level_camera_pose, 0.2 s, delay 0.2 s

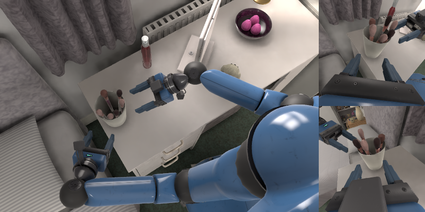R -79 868 350, -87 42 -26, -29 0 96, 64. L -194 871 219, 13 56 82, 99 0 -16, 64. Camera 982, 0 93 36, 100 0 0
R480717338413542474471500596064 L451718305513556582599500484064

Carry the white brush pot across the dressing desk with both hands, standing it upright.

R480722337 L451722305513556582599500484064
